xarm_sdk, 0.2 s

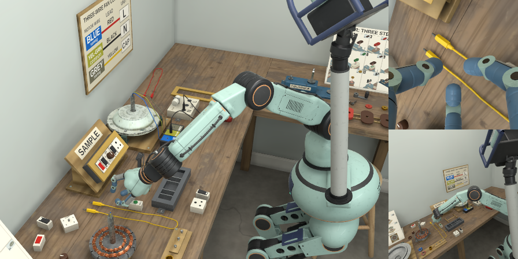R 584 429 852, 67 -6 -74, -74 5 -67, 26, tips 0 -21 147, 18 11 147, -18 11 146. Base. Camera 86 1452 1894, 20 -80 -57, -96 -26 3
arm.set_servo_cartesian([584.4, 429.1, 851.6, -137.7, -0.6, -94.2])
arm.set_gripper_position(157)
arm.move_thumb(0.0, -21.2, 146.9)
arm.move_index(18.3, 10.6, 146.6)
arm.move_middle(-18.1, 10.7, 146.5)
base.move(0.0, 0.0, 0.0)

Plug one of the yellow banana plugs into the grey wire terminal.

arm.set_servo_cartesian([602.7, 429.7, 840.9, -135.5, -0.6, -94.2])
arm.set_gripper_position(159)
arm.move_index(18.9, 10.4, 146.7)
arm.move_middle(-18.8, 11.3, 146.6)
